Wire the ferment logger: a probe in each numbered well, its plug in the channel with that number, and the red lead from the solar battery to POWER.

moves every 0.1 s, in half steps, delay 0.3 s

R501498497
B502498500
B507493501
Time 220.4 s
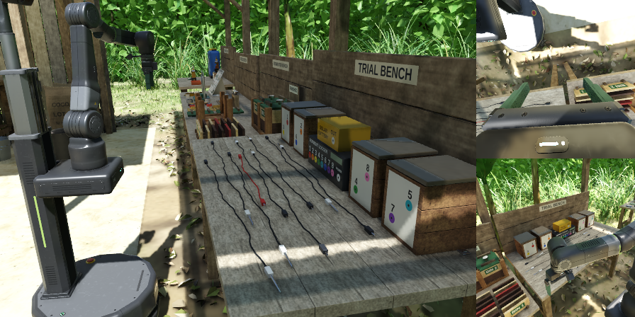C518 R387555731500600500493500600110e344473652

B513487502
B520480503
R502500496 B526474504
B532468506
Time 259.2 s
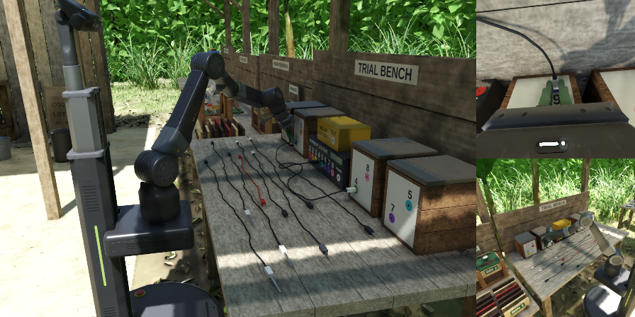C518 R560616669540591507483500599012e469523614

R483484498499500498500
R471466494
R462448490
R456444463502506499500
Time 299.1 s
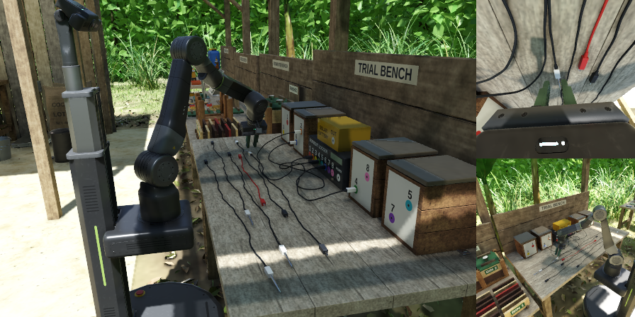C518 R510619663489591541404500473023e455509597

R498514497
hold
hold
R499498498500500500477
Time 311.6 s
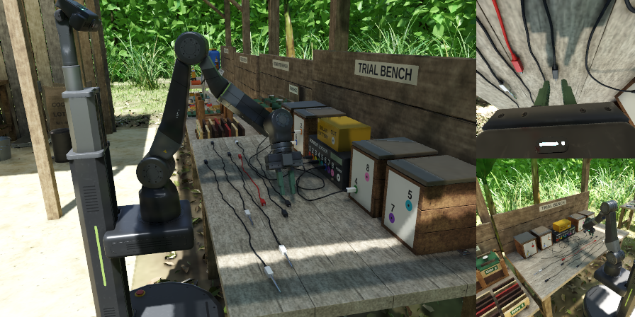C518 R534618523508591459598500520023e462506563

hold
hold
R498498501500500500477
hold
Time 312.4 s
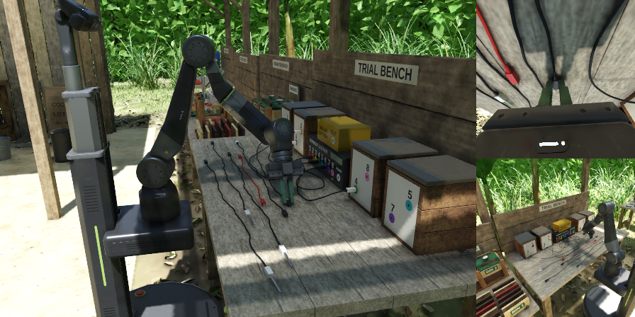C518 R534626523507591458598500517012e467508563

R498488501
R499474505
R496452514500498500500
R499434526500492500500
R508428553500476500500
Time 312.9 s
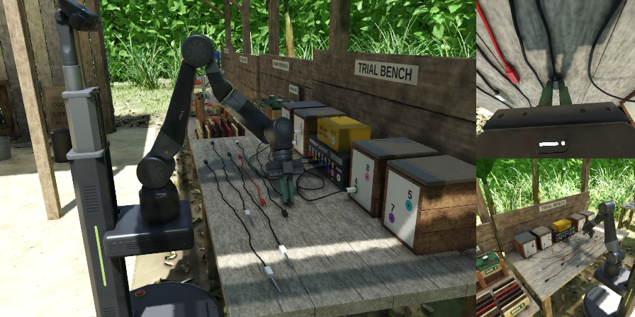C518 R534624523507591458598500518012e466508563

R516438583500458500500
R522456601500446500500
R526474608500440500500
R527486609502436499500
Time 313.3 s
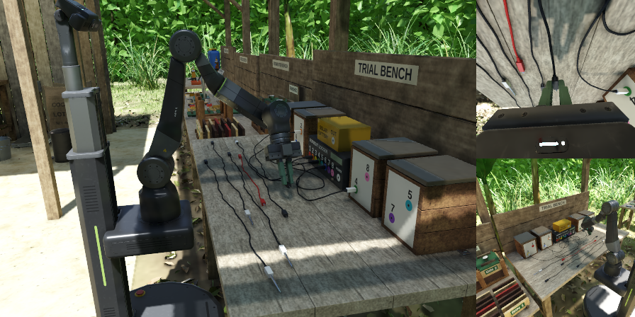C518 R535611532513590459595500530012e456504565

R528492611502436499500
R526498612500436500500
R526506612501436502500
R524512613503436501500
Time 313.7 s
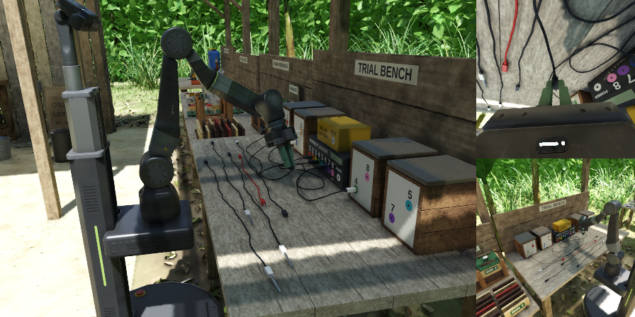C518 R541605556529590469572500569012e448502570

R524516613502434499500
R526520612502436499500
R528524608502440499500
R536528593502448499500
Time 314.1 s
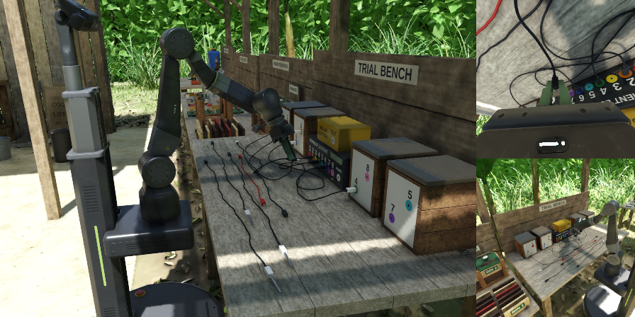C518 R546607580540591486532501595012e448502574

R541528574502460499500
R545526546500476500500
R545522522500490500500
R542518508
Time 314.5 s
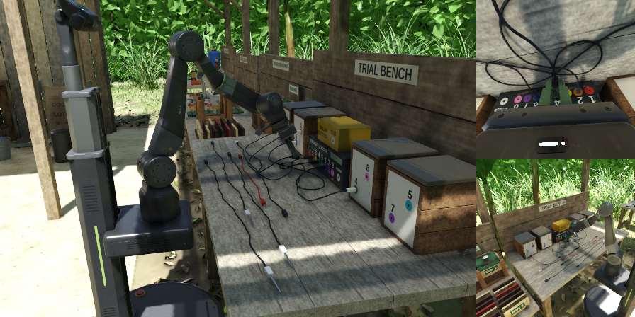C518 R553612602543590504491500600012e454504580

R537514504
R528506504
R520500502
R514498501501500497500
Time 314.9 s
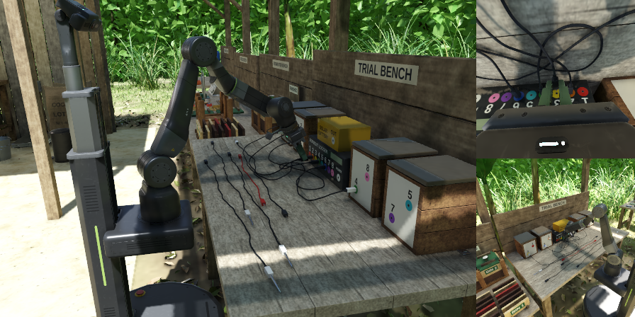C518 R562617607542591507483500599012e464509585

R512498500
R508498502
hold
hold
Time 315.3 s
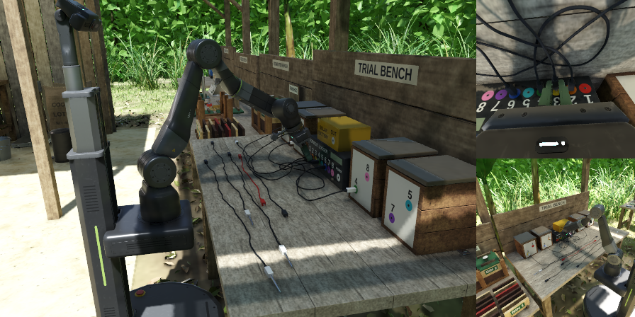C518 R567618608543590507484500599012e469511586

R500498500
hold
hold
R510498501
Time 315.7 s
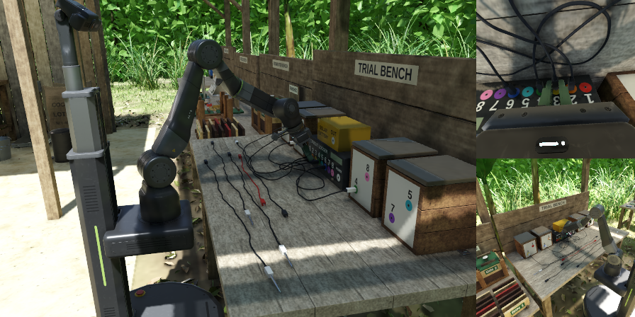C518 R568618608542590507484500599012e469512586

R520498502501500497500
R523500503
R524500505501500495500
R521500504
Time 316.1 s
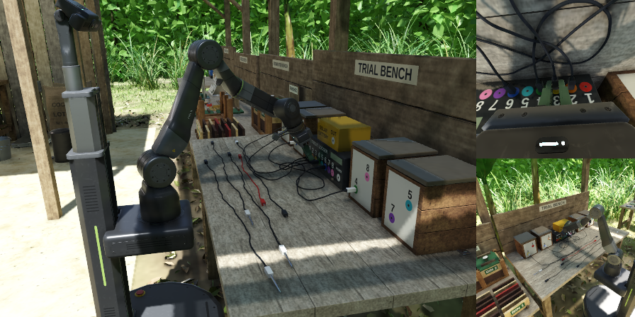C518 R568618608542590507484500599012e470512587

R518500503
R507500500501500497500
R496498500
R493498500502500499500
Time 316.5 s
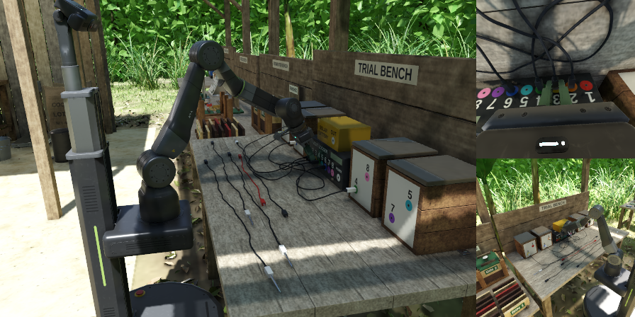C518 R569618608542591507484500599012e471513587

R495498499500500500500
hold
hold
R495498499500500500511
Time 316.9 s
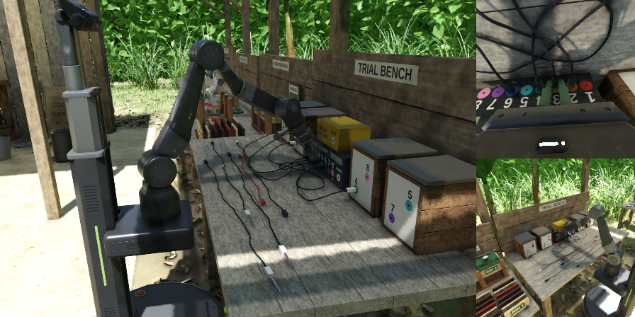C518 R569618608542590507483500599012e470512587

hold
hold
hold
hold
hold
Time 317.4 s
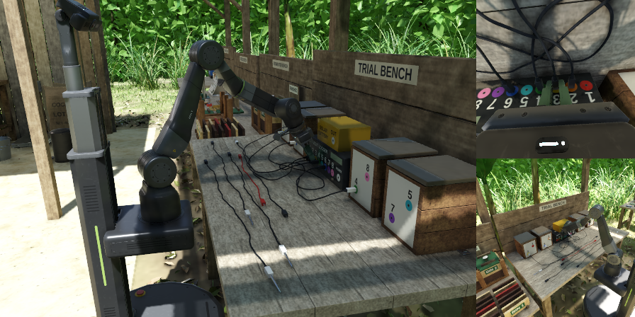C518 R569618608543590507484500599015e470512587

hold
R495490499
R485480497
R470462497
R457448497500498500500
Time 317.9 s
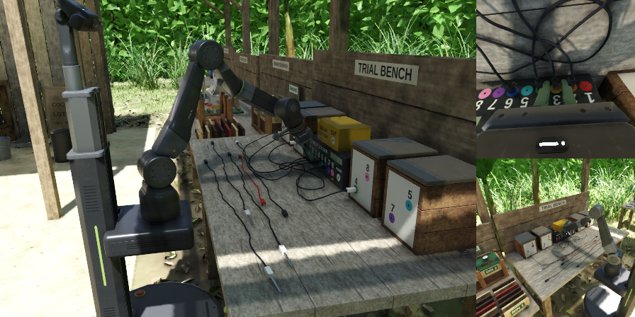C518 R569617608542590507484500599023e470512587

R437446516500490500500
R420454542500480500500
R411474570501470502500
R411494589501462502500
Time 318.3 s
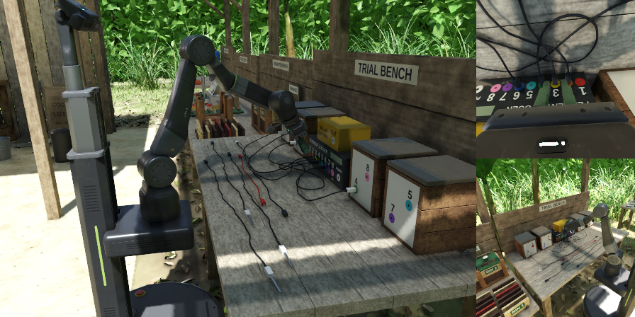C518 R562609608542590508482500598023e463508584

R416502598500458500500
R420504605500456500500
R422504608501454502500
R426504611501454502500
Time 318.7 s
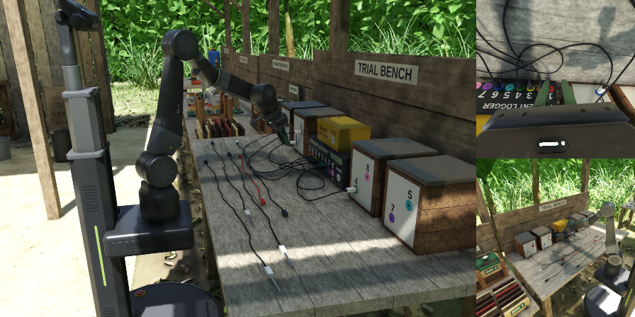C518 R543604624539590517459500591023e449503582

R429504613500454500500
R430504615500452500500
R430504615501452502500
R433504615501452502500
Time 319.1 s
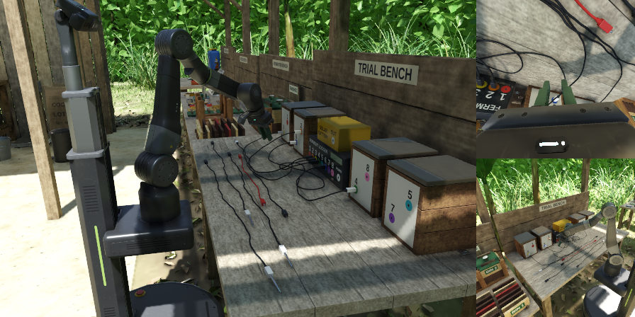C518 R526605648531590529431500573023e444503585

R436504616501452502500
R438504617501452502500
R441504618500450500500
R444504618502450499500
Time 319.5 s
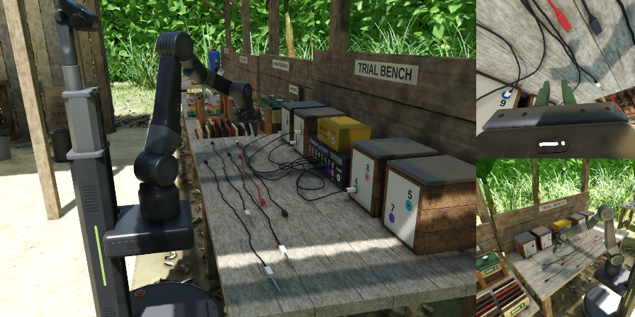C518 R511606672519591537410500544023e443505593

R455504617503452501500
R466506612501456502500
R476520590501464502500
R483532563503474501500
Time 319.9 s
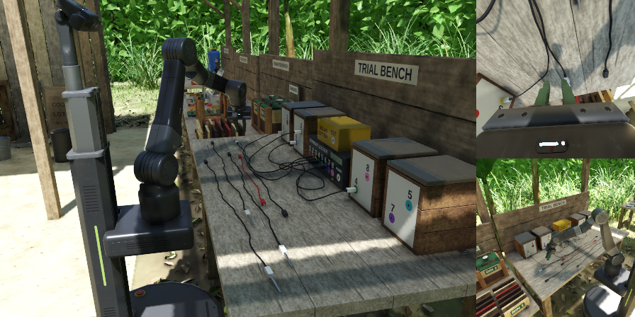C518 R499607698504591542400501509023e445510606

R491530533502484499500
R498524513
R499512503
hold
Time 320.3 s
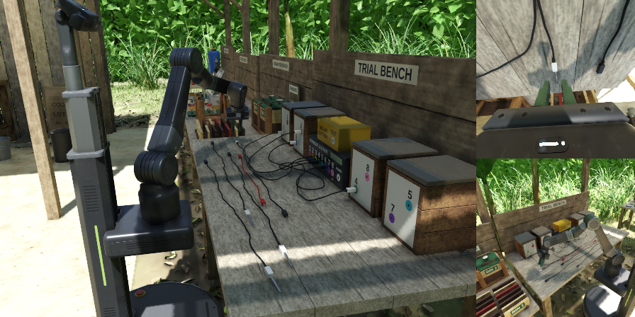C518 R494612715494591542401500485023e449518621

hold
hold
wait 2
R500498496
hold
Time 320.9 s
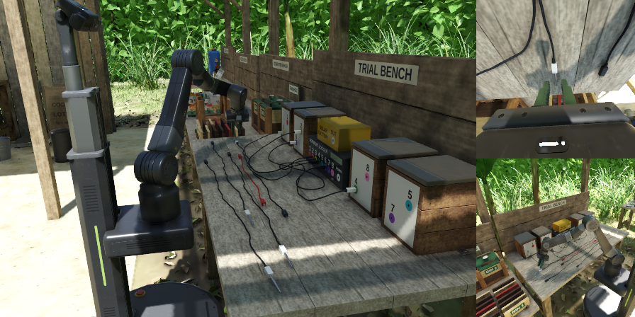C518 R494615716493591542401500483023e449520623

R500498496
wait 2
R501504497500502500500
R501512495500506500500
R501522495500510500500
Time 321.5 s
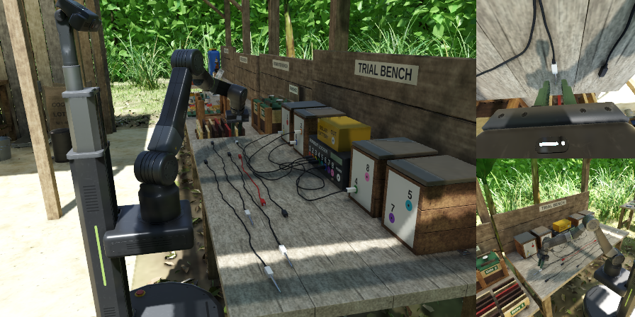C518 R494615716493591542401500484023e449520623

R502532492500514500500
R500536493500510500500
R500534496500506500500
R501524497
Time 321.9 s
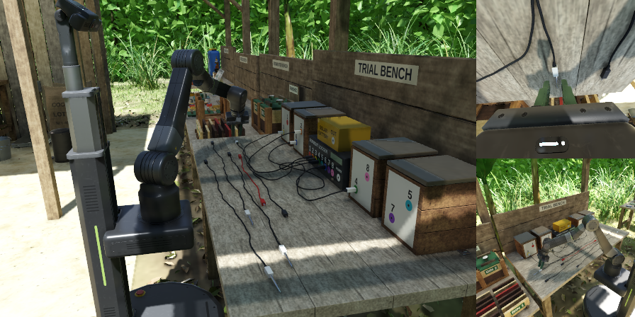C518 R494617715495591542401500488023e449520623

R501514497
R499506498
hold
hold
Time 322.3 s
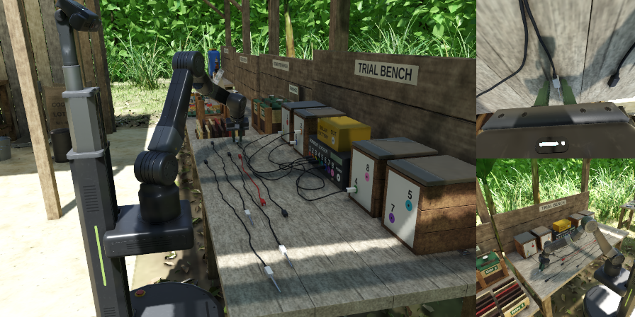C518 R494624715497591542400500493023e450522626

R499498498500500500477
hold
hold
hold
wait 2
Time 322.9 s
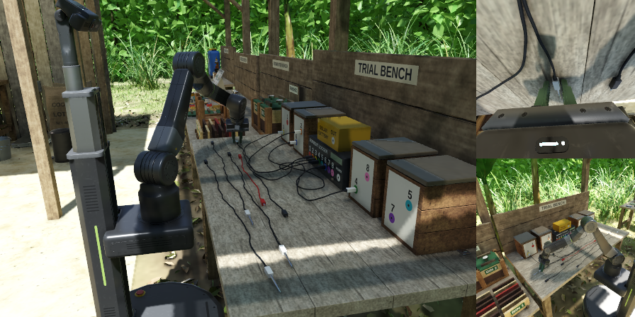C518 R495626715497591542400500493023e450522626

hold
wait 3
R500488496
R500476493
R500454488502502499500
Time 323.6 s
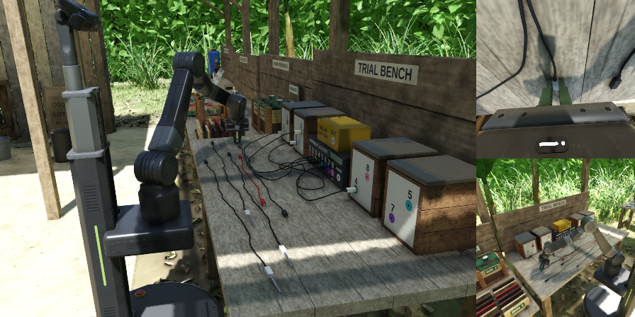C518 R495626715497591542400500493012e450522626

R504438484502508499500
R517428478500524500500
R531430477499542503500
R538444478500554500500
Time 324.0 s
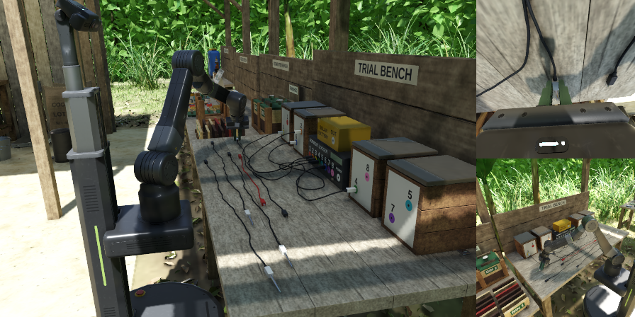C518 R495621714498591542400500494012e449520623

R541462479500560500500
R542472480500560500500
R543476482500560500500
R542476480500560500500
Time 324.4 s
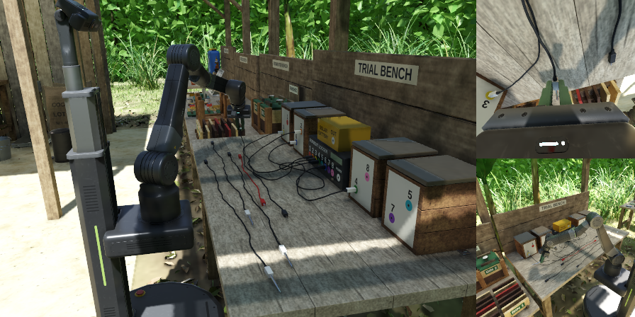C518 R501607709509591541402500522012e446515616

R542476480500560500500
R541476479500562500500
R541478479500562500500
R542480480500558500500
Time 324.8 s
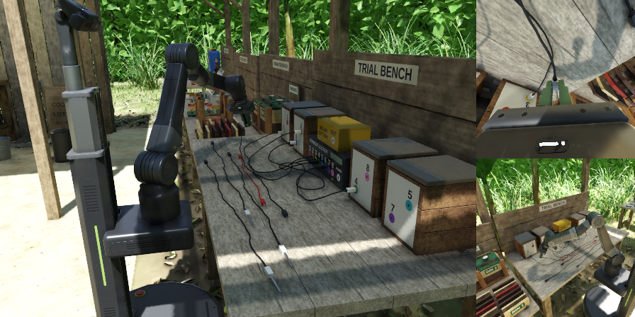C518 R510602705526591533422500562012e446514615

R544484481499556498500
R549490485499548498500
R552500490502536499500
R552510498502518499500
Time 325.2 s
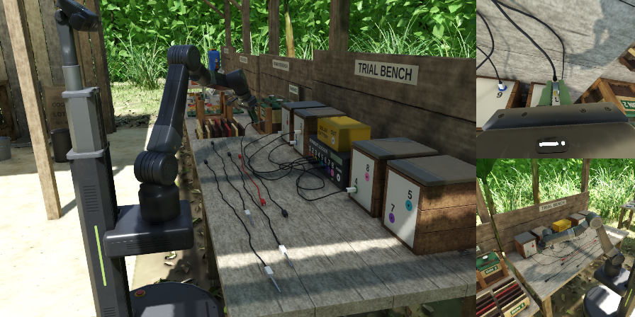C518 R519597701537591518457500590012e447516618

R545514502500506500500
R537514504
R533510504501500497500
R524504502
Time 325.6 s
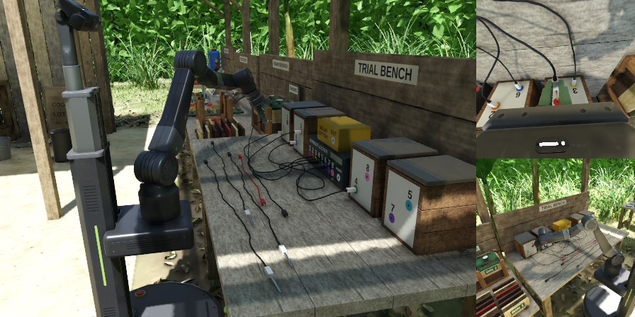C518 R531597700541591507483500599012e453522624

R517500502
R513498502
R512498500
hold
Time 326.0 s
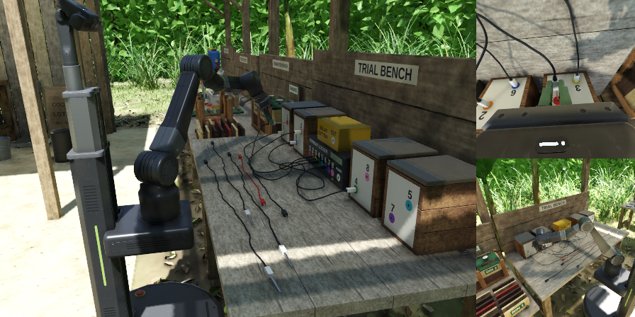C518 R538600701542590507484500599012e457526627

hold
hold
hold
hold
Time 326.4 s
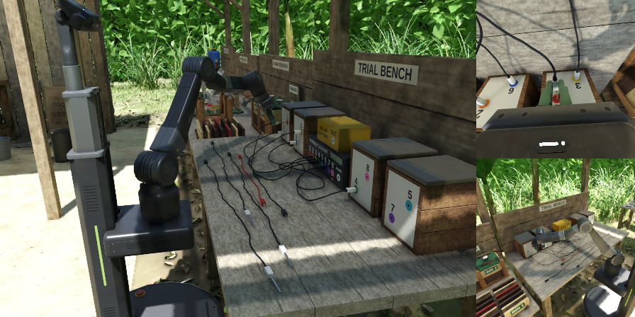C518 R541600701542590507484500599012e459527628

hold
hold
hold
hold
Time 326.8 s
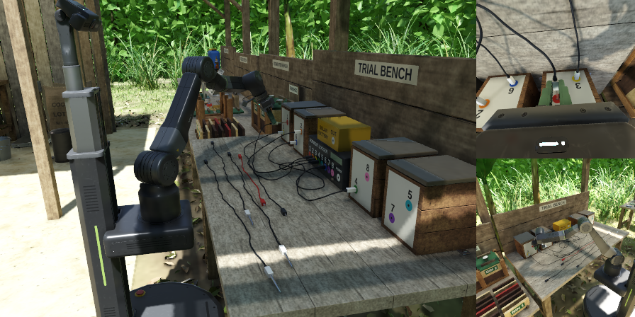C518 R541600701542590507484500599012e459527628

hold
R519498501
R537498504
R545498506
R547498505
R547498505
R545500506
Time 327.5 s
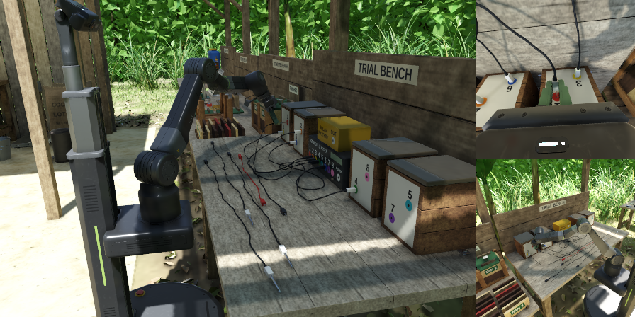C518 R543600702542590507483500599012e461529629

R538500506503500494500
R531500505
R523500503
R520500502
